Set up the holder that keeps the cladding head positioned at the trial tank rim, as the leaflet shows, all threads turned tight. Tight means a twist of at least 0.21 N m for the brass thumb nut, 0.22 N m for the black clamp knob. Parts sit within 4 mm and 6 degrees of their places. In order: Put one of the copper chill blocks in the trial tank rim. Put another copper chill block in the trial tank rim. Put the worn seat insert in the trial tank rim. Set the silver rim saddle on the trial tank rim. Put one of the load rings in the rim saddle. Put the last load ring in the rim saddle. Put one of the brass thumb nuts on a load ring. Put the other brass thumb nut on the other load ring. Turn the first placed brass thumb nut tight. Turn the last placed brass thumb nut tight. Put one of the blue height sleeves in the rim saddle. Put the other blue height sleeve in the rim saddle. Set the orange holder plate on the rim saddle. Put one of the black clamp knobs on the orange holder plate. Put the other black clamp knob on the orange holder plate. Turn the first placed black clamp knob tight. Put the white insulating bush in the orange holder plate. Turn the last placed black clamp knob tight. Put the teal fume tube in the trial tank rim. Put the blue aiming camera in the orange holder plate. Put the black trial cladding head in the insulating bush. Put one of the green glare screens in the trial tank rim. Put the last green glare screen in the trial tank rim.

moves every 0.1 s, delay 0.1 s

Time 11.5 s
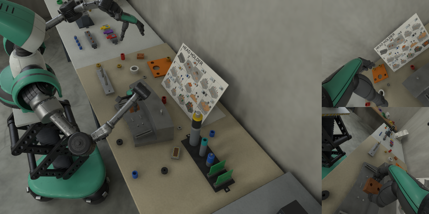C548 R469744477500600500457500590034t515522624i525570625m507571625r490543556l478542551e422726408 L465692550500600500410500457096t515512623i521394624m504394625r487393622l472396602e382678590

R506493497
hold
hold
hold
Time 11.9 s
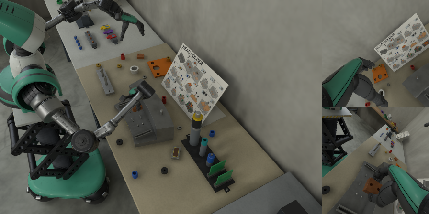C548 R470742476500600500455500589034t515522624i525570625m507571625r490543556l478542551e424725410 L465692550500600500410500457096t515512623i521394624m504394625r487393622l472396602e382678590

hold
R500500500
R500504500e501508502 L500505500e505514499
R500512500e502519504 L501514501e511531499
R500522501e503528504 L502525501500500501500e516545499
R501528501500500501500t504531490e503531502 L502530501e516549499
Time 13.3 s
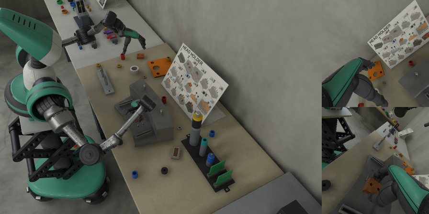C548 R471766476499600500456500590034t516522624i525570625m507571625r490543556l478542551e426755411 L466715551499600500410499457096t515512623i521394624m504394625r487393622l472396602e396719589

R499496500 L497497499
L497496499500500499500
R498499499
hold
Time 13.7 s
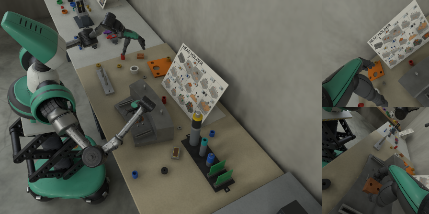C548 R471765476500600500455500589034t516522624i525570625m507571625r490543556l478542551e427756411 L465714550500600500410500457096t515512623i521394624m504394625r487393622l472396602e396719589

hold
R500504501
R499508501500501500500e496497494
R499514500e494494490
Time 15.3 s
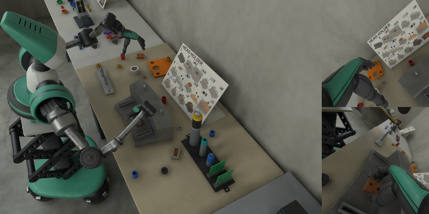C548 R473774477502600500456501590034t516522624i525570625m507571625r490543556l478542551e425755409 L465715550500600500410500457096t515512623i521394624m504394625r487393622l472396602e396719589

R501499501
R500500500
R500502500
R499504500
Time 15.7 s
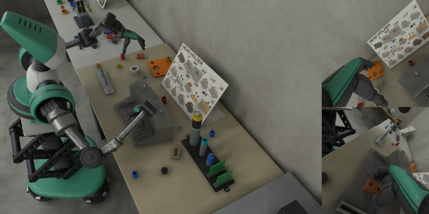C548 R474775477503600500455501590034t516522624i525570625m507571625r490543556l478542551e425756409 L465715550500600500410500457096t515512623i521394624m504394625r487393622l472396602e396719589

R499503500
R499503500
R500503500
hold
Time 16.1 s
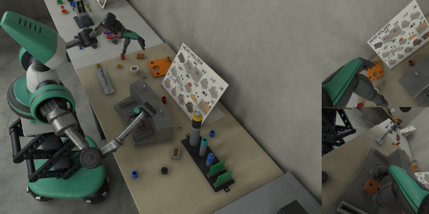C548 R474777477503600500455501590034t516522624i525570625m507571625r490543556l478542551e425756409 L465715550500600500410500457096t515512623i521394624m504394625r487393622l472396602e396719589

R499500500
R499499500
hold
hold
R500502500
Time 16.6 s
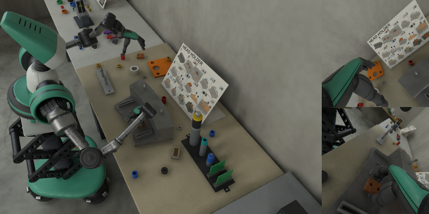C548 R474777477503600500456501590034t516522624i525570625m507571625r490543556l478542551e425756409 L465715550500600500410500457096t515512623i521394624m504394625r487393622l472396602e396719589

R500506500t502524493i498487497m499489496
R499506500t501508498i499496499m500496499
R499503500t500499500i500501500m500501500
R499499500t500499500i500501500
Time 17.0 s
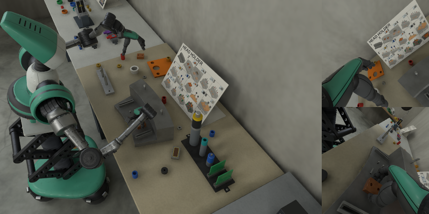C548 R474779477503600500456501590036t516520624i524571625m507571625r490543556l478542551e424757409 L465715550500600500410500457096t515512623i521394624m504394625r487393622l472396602e396719589

R500498499t500499500i500502500m500502500
R500498500t500499500i500502500m500502500
Rt500495500i500506500m500506500r500499501l500499501
R499499500t500493500i500508500m500508500r500499502
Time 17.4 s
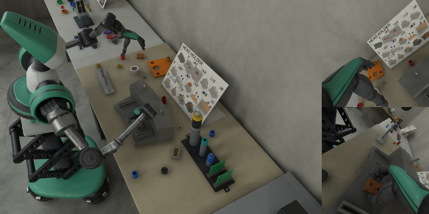C548 R474779477503600500456501590042t515518624i524575625m507575625r490543556l478541551e424757409 L465715550500600500410500457096t515512623i521394624m504394625r487393622l472396602e396719589

Rt500495500i500506500m500506500r500498506l500499504
Rr500499505
Rl501499506
Rr500500502 Li501500500r500508501l500501501
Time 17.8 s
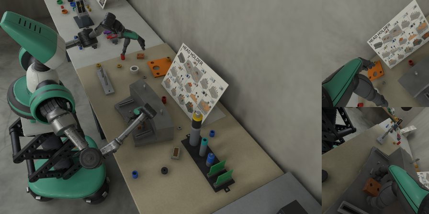C548 R473779477503600500456501590053t515513624i524581625m507581625r490541561l478540555e424757409 L465715550500600500410500457096t515512623i521394624m504394625r487393622l472396602e396719589

Rt500501500i499500500r500500502l501499504 Li502500500m501500500r500538496l502520507
Rr500500502 Li502500500m502500500r502563471l505552498
Rr500500502 Lr502553450l507562471
Rr500500502 Lr502526452l505541452
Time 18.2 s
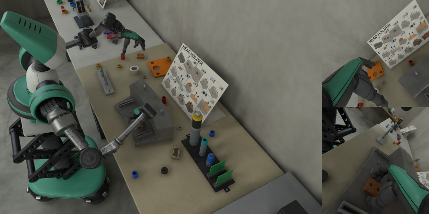C548 R473779477503600500455501590052t515513624i523581625m507581625r490541564l479539559e424757409 L465715550500600500410500457096t515512623i523394624m506394625r489456594l477448599e396719589

Rr500500502 Lr501505473l502514462
Ll500500483
hold
R500498500 L498502503500499500500t500495501i501509501m500506500r500499499l501499498
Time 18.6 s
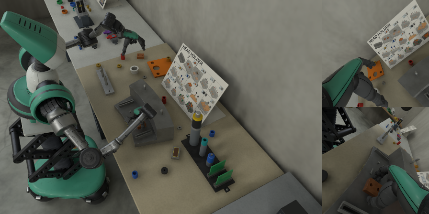C548 R473779477503600500455501590052t515513624i523581625m507581625r490541566l479539559e424757409 L465715550500600500410500457096t515512623i523394624m506394625r490461567l478462561e396719589

R500494500 L495506508500497500500t500489501i501514501m500511500r500499499e495501510
R500488500 L491511516500494500500t500488501i500514500m500512500e490501518
R500482501 L487515523500492500500t500487500i500511500m500512500l500500499e485502525
R500477500 L483520530500490500500t500488500i500505500m500512500e481505529
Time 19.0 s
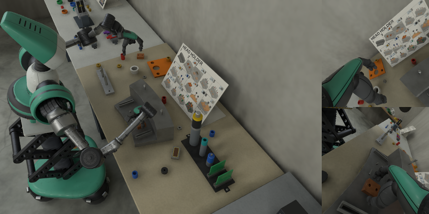C548 R474775477503600500455501590052t515513624i523581625m507581625r490541566l479539559e425756409 L462719556500600500413500451075t515499624i524411625m506407625r490460566l479461560e393720595

R501472500 L479526536500487501500t500494500i500505500m500505500e475507534
R504465500500503500500e511481500 L476530543500485501500t500496500m500504500e468504538
R508459501500509501500e511478499 L474534549500482500500t500495500i500503500r500500499e459498541
R517453500500517501500 L475538554500481500500t500498500i500501500r500501500e454491539
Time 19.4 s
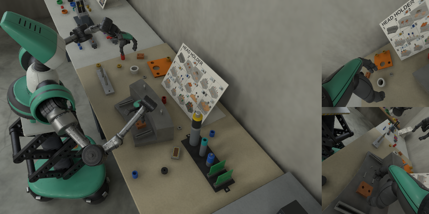C548 R475761477502600500460501592052t515513624i523581625m507581625r490541566l479539559e429749410 L454731573500600500425500434061t515491624i524416625m506414625r490460566l479461560e381721611

R527451500500524501500 L479539556500480500500r500500501e453486533
R540456500500529500500 L486541558499480501500r500500501e461492524
R551466500500531500500 L495541558499480501500e474504515
R558478501500531500500 L505542558500481501500e487515508
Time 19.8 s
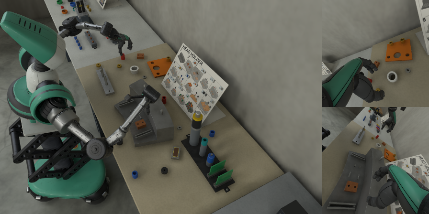C548 R490744477501600499496501600052t515513624i523581625m507581625r490541566l479539559e437743416 L448747596500600499446500416060t515490624i524416625m506415625r490460567l479461559e365719621

R561488501500530500500 L513542558501481500500e498516502
R558497500500528500500 L520540556501481500500e507514497
R551504499500525499500 L525538553500481500500e518512491
R541511499500520499500 L527535548500482500500
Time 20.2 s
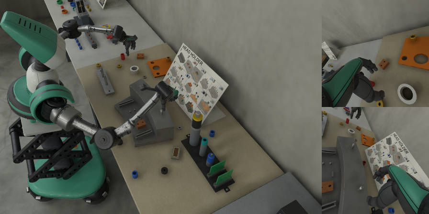C548 R512741477499600500534500594052t515513624i523581625m507581625r490541566l479539559e444739426 L456764618499600499470499405060t515490624i524416625m506415625r490460567l479461559e367725621

R529518500500515499500 L525530542501484499500
R518520500500510499500 L521525535501487499500
R508518500 L518520529501490499500
R502512499 L514515522501492499500
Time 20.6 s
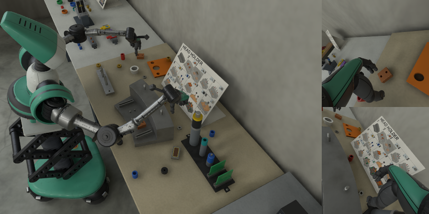C548 R521748477499600501548500588052t515513624i523581625m507581625r490541566l479539559e444740428 L465775634499600499489499401060t515490624i524416625m506415625r490460567l479461559e376729614

R500505499499500499500 L510510515501494500500
L506506508501497500500
hold
L501501500
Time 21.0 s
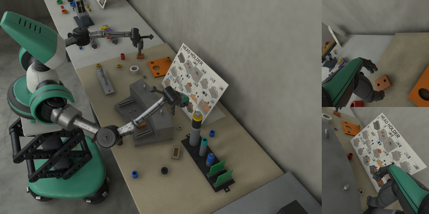C548 R521749477500600500548500587052t515513624i523581625m507581625r490541566l479539559e444741427 L468778638499600499495499400060t515490624i524416625m506415625r490460567l479461559e380730611

hold
R500500500
hold
L500499500
L500501500
L499504499500499499500
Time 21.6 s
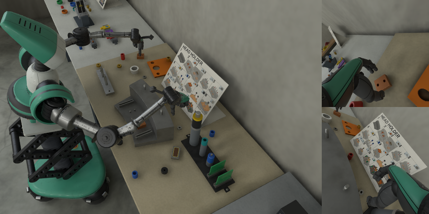C548 R521749477500600500548500588052t515513624i523581625m507581625r490541566l479539559e444741427 L468778638500600500494500400060t515490624i524416625m506415625r490460567l479461559e380730611

L499509498
L499513499
L499515499
L499514500
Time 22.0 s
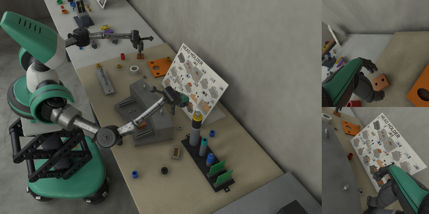C548 R521749477500600500548500588052t515513624i523581625m507581625r490541566l479539559e444741427 L468783638500600500495500400060t515490624i524416625m506415625r490460567l479461559e380733611

L500511500t500494500i500506500m500506500
L500508500t500489500i500511500m500511500
L500505499t500488500i500512500m500512500
Lt500489500i500512500m500512500
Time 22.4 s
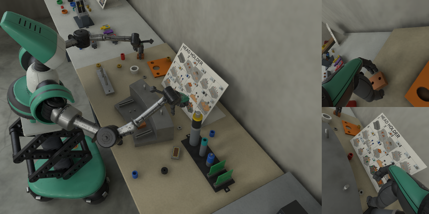C548 R521749477500600500548500588052t515513624i523581625m507581625r490541566l479539559e444741427 L468787637500600500495500400045t515483624i524424625m506423625r490460567l479461559e380734610

Lt500491500i500505500m500505500
Lt500496499i500503499m500502499r500500499
L499500500t501482495i499509497m500508496r500500497l500500498
Lt503469490i498516496m500515494l501500497
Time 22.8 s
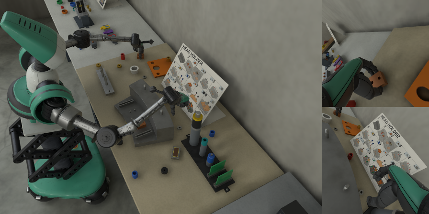C548 R521749477500600500548500588052t515513624i523581625m507581625r490541566l479539559e444741427 L468787637500600500495500400036t515479624i524428625m506428625r490460565l479461559e380734610

Lt503465487i498518495m500517493r500500497
Lt503465487i498519495m499518494r500500497l501499497
Lt503465487i498520495r500500497
Lr500500497l500500498
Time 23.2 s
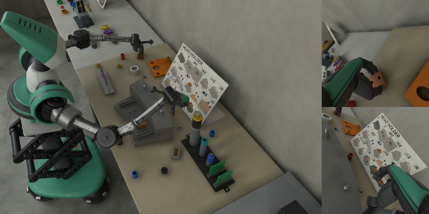C548 R521749477500600500548500588052t515513624i523581625m507581625r490541566l479539559e444741427 L468787637501600500495500400034t515478624i524429625m506429625r490460562l479460555e380734611

Lr500500497l500500498
hold
Lt503466488i497518495m500517494r500499497l500499498
Lt503467489m500516494l500499498
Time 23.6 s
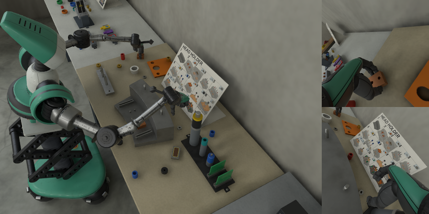C548 R521749477500600500548500588052t515513624i523581625m507581625r490541566l479539559e444741427 L468787637501600500495500400034t515478624i524429626m506429625r490460559l479460553e380734611

L499499500t503468489i497517495
Lt503469489r499499499l500499499
Lt503469490m499515495
Lr500499499
hold
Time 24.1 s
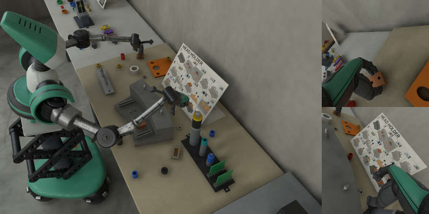C548 R521749477500600500548500588052t515513624i523581625m507581625r490541566l479539559e444741427 L468787637500600500495500400034t515478624i523429625m506429625r490459557l478459551e380734611

hold
L500497500r500498499
L500494500
L500490500
L499485498
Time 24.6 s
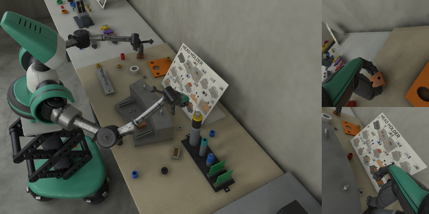C548 R521749477500600500548500588052t515513624i523581625m507581625r490541566l479539559e444741427 L468786638500600500495500400034t515478624i523429625m506429625r490457556l478459551e380734611

L499481494500504500500
L499476487500509500500
L499475476500515500500
L498477464500521500500
